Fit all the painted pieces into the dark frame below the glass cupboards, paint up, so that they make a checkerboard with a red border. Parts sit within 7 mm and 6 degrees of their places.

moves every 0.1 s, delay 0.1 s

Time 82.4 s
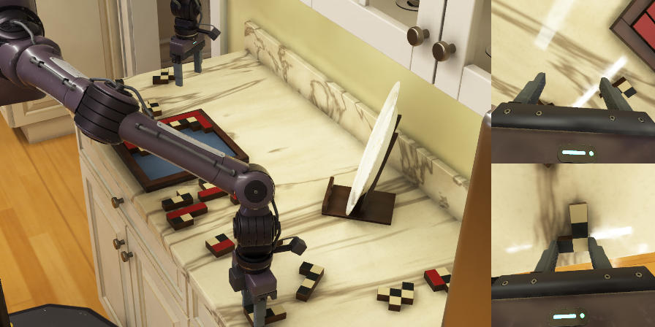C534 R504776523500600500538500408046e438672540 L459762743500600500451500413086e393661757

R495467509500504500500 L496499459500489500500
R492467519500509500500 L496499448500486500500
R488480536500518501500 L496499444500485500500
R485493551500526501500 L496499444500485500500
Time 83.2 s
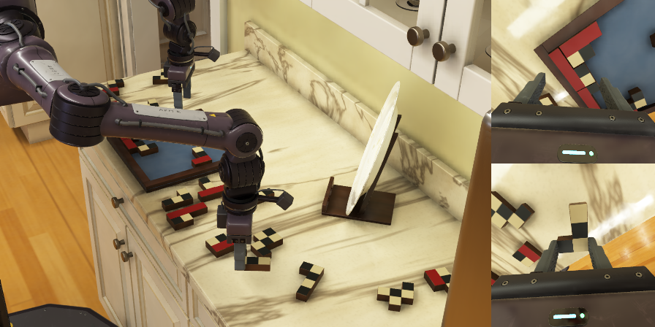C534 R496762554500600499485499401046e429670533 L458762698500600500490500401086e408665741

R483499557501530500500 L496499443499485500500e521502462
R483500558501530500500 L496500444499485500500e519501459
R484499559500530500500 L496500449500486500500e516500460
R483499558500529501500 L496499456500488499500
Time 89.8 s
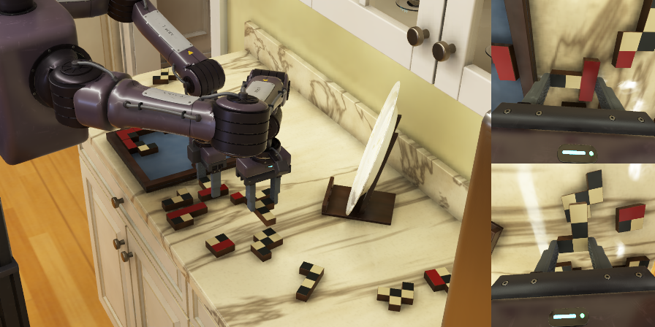C534 R509762593499600500412500453046e496670525 L478774630501600500546500411070e429673676

L492468506500504500500
R497499502 L485468512500510500500
R491499513 L472480524500519501500
R483499526 L460493534500527501500
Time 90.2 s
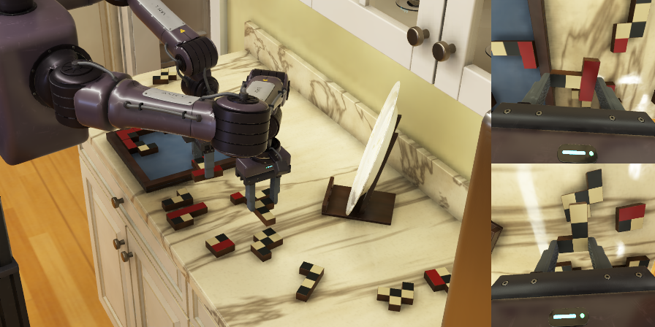C534 R508763595499600500412500453046e497670527 L471763635500600501531500405070e424665685

R475499540e511494539 L455499539499530500500e469485537
R470498550e510492550 L454500539499531500500e465484536
R468498553e507495555 L455499539500531500500e464486531
R467499552e503494557 L456499538500531500500e461487528
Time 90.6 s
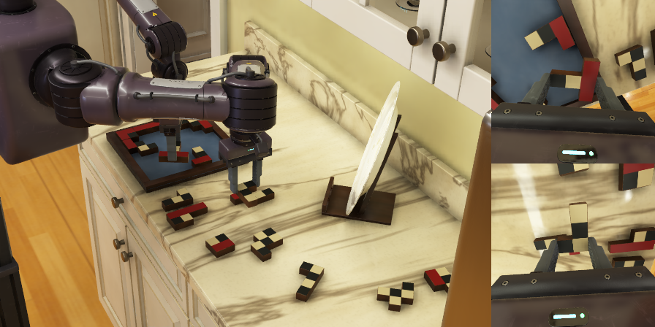C534 R496762616500600500412499453046e501668547 L452762653501600500484500401070e408658701

R468499551e497488560 L456499536500531501500
R468499551e492491560 L455499536500531500500
R468499551e488499557 L455499537500531500500e445502525
R468499552e483505555 L456500537500530500500e438516524
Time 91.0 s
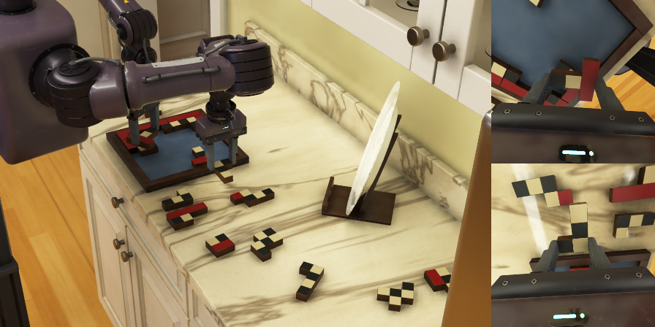C534 R482762638500600500412499453046e497664572 L432762669501600499440500420070e385654713

R468499552e479506554 L459501535501528501500e440516518
R468499551e472497554 L465499530501525500500e445515510
R471501546e470497549 L474499521500519500500
R476502540e470504541 L482499513500513501500e475504501
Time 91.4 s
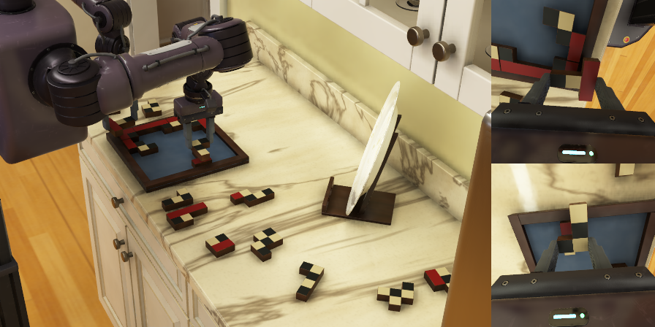C534 R468763662500600499412499453046e486665595 L416762683501600499415500447070e360660718

R484509526 L492499506501507501500
R493513512
R498508503
hold
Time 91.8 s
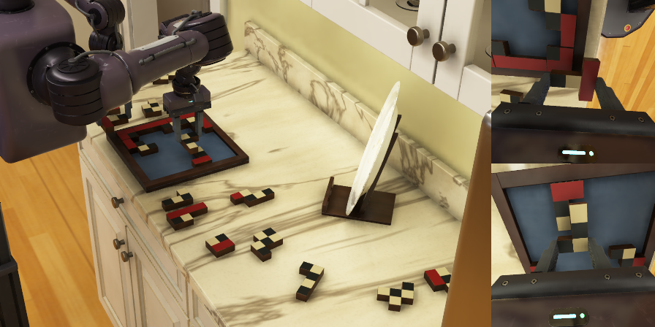C534 R464767670499600500412499453046e480668603 L415762685500600500412499452070e358661718

R499499498500499499500
hold
hold
hold
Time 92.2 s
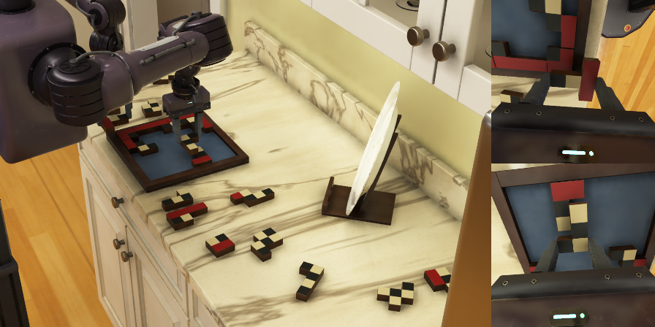C534 R463767670500600500412500452046e479668603 L414762684500600500412500452070e357661718

hold
R501500497 L501499498
R502500496 L502499497
hold
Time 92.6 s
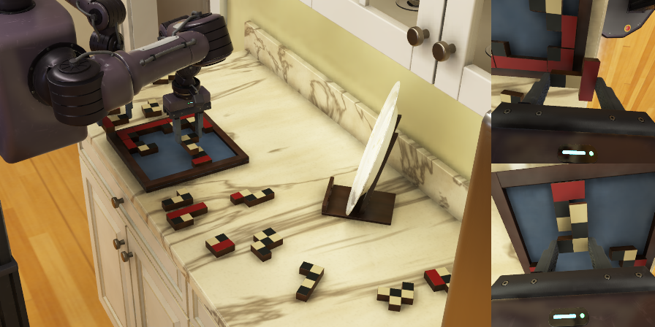C534 R464767669500600500412500452046e480668603 L415762684500600500412499452070e358661718

hold
hold
R499500499500501500500
R498502498 L500499498
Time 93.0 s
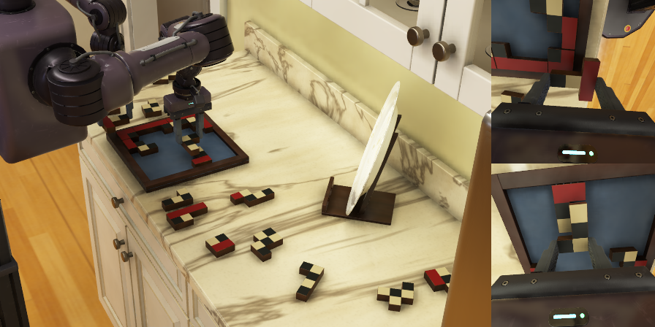C534 R464767669500600500412500453046e480668603 L415762684500600500412499452070e358661718

R498503498501501501500
R498504498
R499504498
R500504498
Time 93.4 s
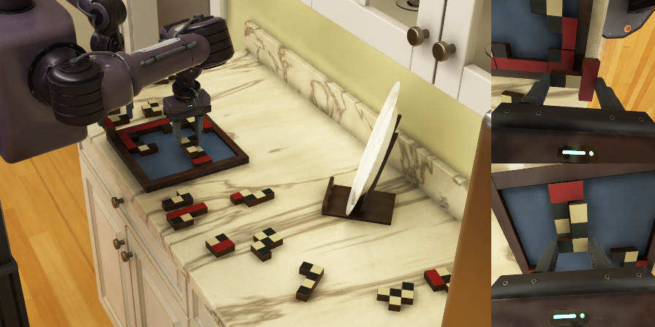C534 R463769669499600500411500454046e480669603 L415762684500600500412499452070e358661718

R500504498
R500505498
R500504499
R500504498
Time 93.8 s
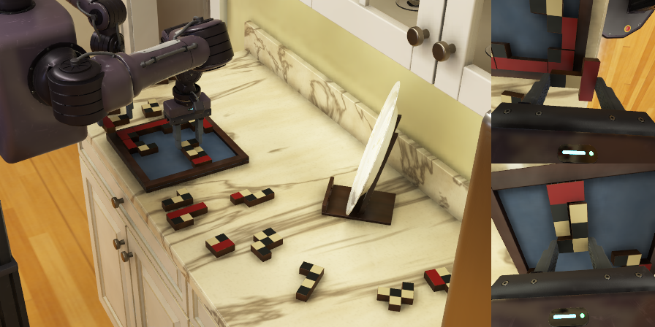C534 R464772669499600500411500453046e480671603 L415762684500600500412499452070e358661718

R500504498
R501504498
R501503498
hold
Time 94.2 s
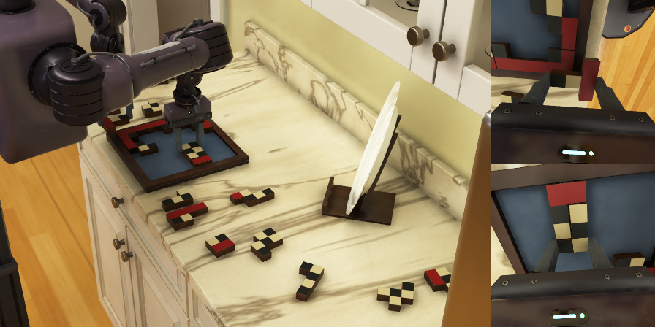C534 R464773669499600500412500453046e480672603 L415762684500600500412499452070e358661718

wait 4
R499499499
hold
hold
R499499498
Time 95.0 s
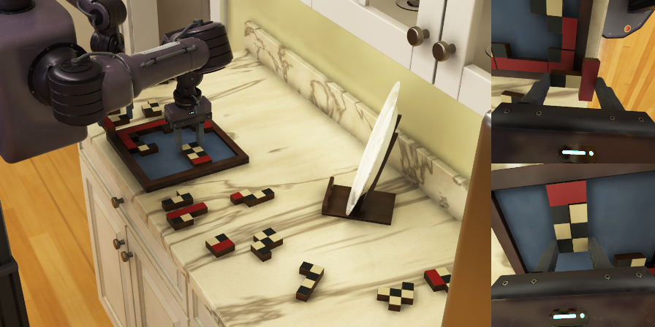C534 R464774669499600500411500453046e479672603 L415762684500600500412499452070e358661718

hold
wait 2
R501499498500500500510
R501499498500499500507
hold
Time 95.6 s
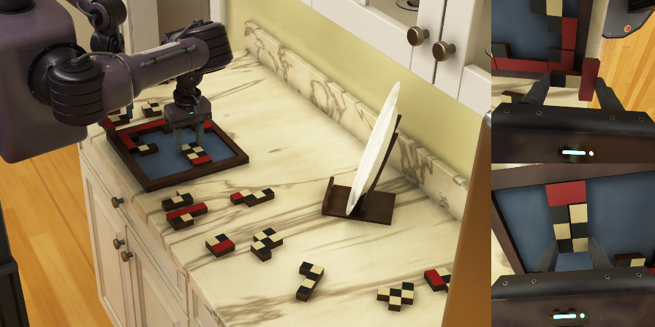C534 R464774669499600500412500453046e480672603 L415762684500600500412499452070e358661718

hold
hold
hold
R499498498
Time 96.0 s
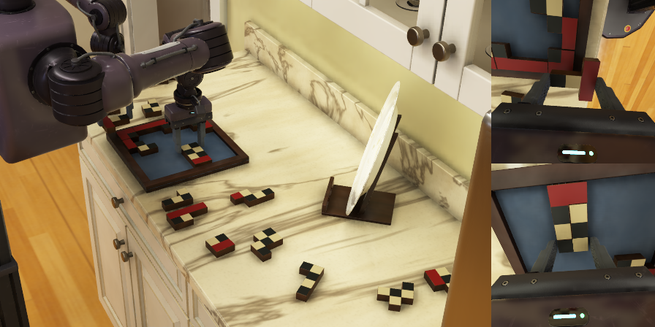C534 R464774669499600500412500453053e480672603 L415762684500600500412500452070e358661718

R499488498
R500476497
R500473482
R499477465500500500503e521483474
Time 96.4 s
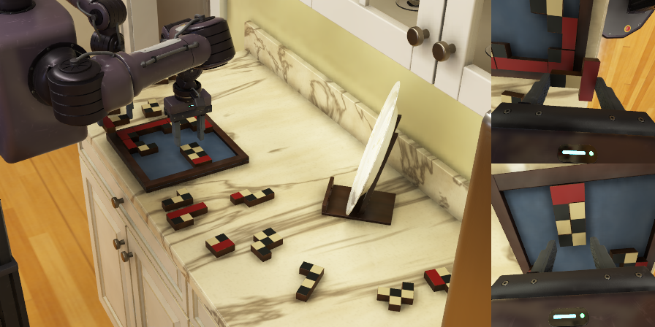C534 R464766666500600500412500453053e483667600 L415763684500600500412499452070e358661718

R500487451e523487467
R500495443500500500504 L501499497
R499499440 L508499488
R499500440499499500500 L518499476
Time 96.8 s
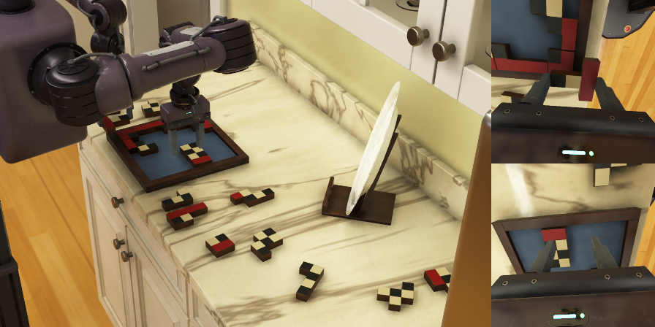C534 R464762643500600501412500453057e494663581 L417762682500600500412500452070e361661718

R500500440 L528499464
R500500440500499500503e512496453 L536499456
R499500440e509497450 L539499451500500499500
R498500441e505498450 L538499450
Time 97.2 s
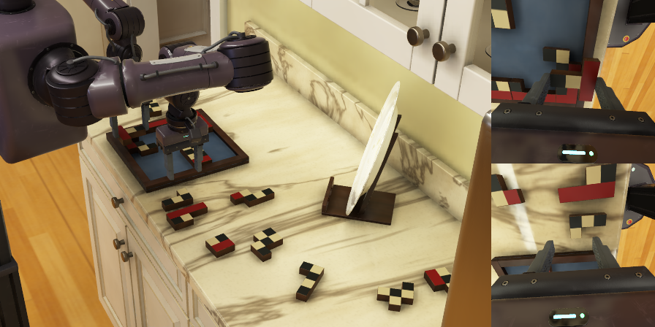C534 R464762617500600501413501451060e500662560 L432762664500600500412500452070e387661713

R498502446 L535500453
R498506454499499500500 L531502459
R498512470 L521508472
R499516487 L510514486
